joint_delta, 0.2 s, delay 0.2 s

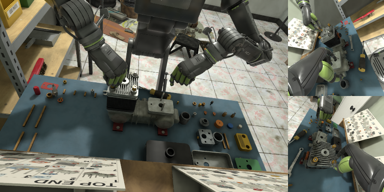R joints 89 59 -94 105 104 -52 -27, 465 -181 225, 0 0 -100, 38 92 0, 1, tips 11 35 124, 16 58 126, 7 46 63, -10 42 56, -22 42 51. L joints 40 40 -46 124 67 -77 -8, 370 74 182, 0 0 -100, -31 95 0, 39, tips 15 -10 124, 15 -84 125, 7 -43 74, -10 -40 66, -21 -39 60. Torso joints 453. Base. Camera 892 -154 662, -66 13 -74, -1 98 18

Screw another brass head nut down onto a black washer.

R524526468588296546837499t509517494i503483494m500500500r500502499l500500500 L499501500501499501500500t500501501i500500500m500500499r500500499l500500500 B500500500
